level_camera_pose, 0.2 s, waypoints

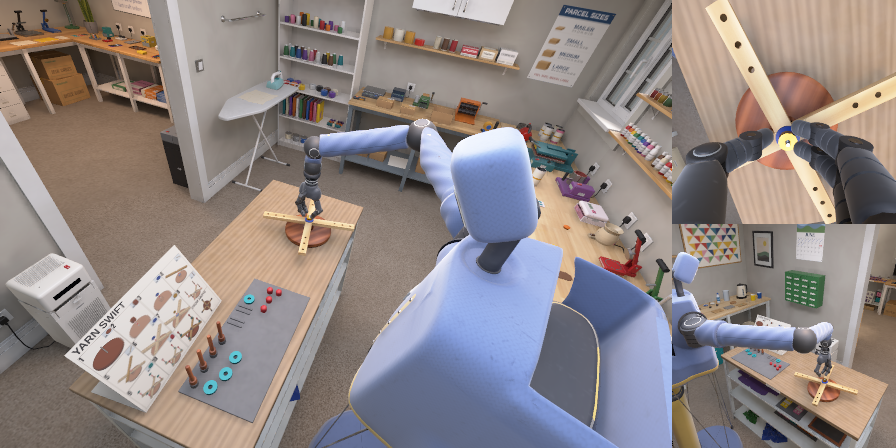R -12 946 1164, 0 100 0, -82 0 57, 24, tips 0 -25 176, 15 19 177, -15 24 178. Base. Camera 1093, 8 65 76, 99 -13 0
R497737541500600500418500557024t500500500i500500500m500500500 B500500500

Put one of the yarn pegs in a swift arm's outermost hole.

R492732530500600500415500553028t500499501i500506501m500501500
